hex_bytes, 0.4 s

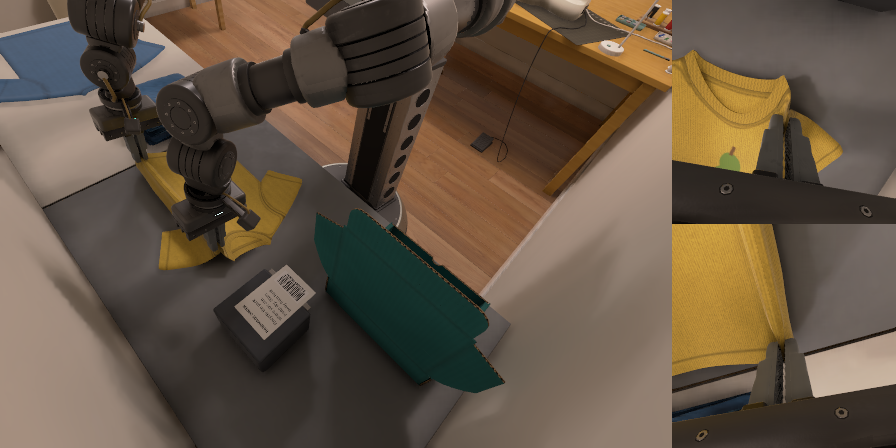R -378 569 548, -9 99 -9, -71 -13 -69, 5. L -172 569 335, -8 99 -9, -71 -12 -69, 4. Base. Camera 625, 8 82 57, 99 -10 0

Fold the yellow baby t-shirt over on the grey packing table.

8068915B071A7EA7FEF018088925A570B803802F16800800800
